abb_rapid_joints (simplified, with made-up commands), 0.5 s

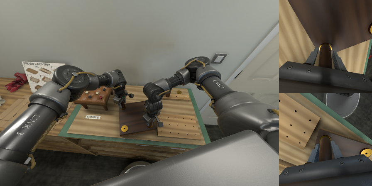R joints 81 24 -111 121 -73 -19 160, 383 -171 114, 0 0 -100, -42 91 0, 37. L joints 89 -14 -132 55 -54 22 -147, 580 -12 113, 0 0 -100, -72 69 0, 47. Torso joints 901. Base. Head -16 49. Camera 125 -22 744, 63 -18 -75, -27 -96 0
T_ROB_R: MoveAbsJ [81.2,24.4,-110.7,120.9,-72.8,-19.3,160.5], v10, fine, tool0;
T_ROB_R: g_MoveTo 36.6;
T_ROB_L: MoveAbsJ [89.0,-14.2,-131.5,54.6,-53.9,21.5,-147.3], v10, fine, tool0;
T_ROB_L: g_MoveTo 46.8;
Set_torso [900.6];
Set_base [0.0,0.0,0.0];
Set_head [-15.9,48.7];

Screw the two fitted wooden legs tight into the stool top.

T_ROB_R: MoveAbsJ [81.1,24.4,-110.6,120.9,-72.9,-19.4,162.3], v10, fine, tool0;
T_ROB_R: g_MoveTo 46.9;
T_ROB_L: MoveAbsJ [89.2,-14.2,-131.9,55.0,-53.5,21.6,-148.4], v10, fine, tool0;
Set_base [0.1,0.0,0.0];
